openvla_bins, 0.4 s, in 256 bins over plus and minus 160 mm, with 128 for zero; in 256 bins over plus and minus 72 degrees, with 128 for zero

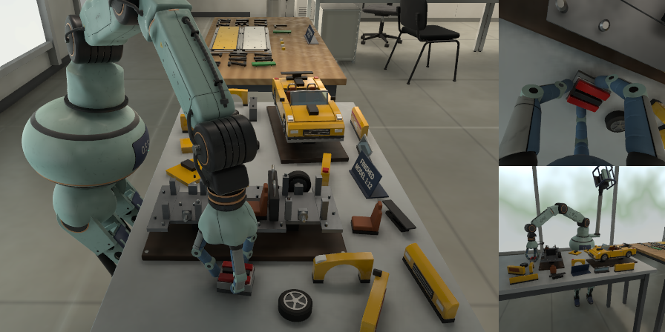R -34 185 734, 1 87 49, 99 8 -15, 44, tips 0 -24 145, 28 15 146, -30 16 146. Base. Camera 550, 0 -87 -49

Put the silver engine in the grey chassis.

128 112 120 128 128 128 51 128 128 128 127 129 129 128 128 128 128 128 128
